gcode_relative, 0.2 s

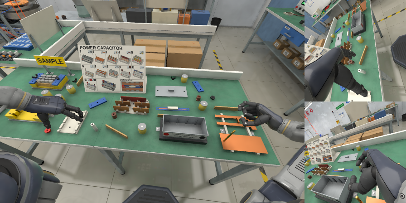R 458 -325 184, 8 88 -46, 99 -3 12, 17, tips 17 24 106, 17 70 107, 6 44 74, -10 40 66, -21 39 60. L 332 381 207, 0 0 -100, -42 91 0, 96, tips 15 12 123, 24 -105 124, 6 -106 125, -10 -40 66, -21 -39 60. Base. Head 6 50. Camera 109 9 647, 64 7 -77, 11 -99 0

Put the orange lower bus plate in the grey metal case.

T1 G91 G1 X-14.1 Y-6.9 Z-10.7 A3.3 B2.1 C1.1 S17.6
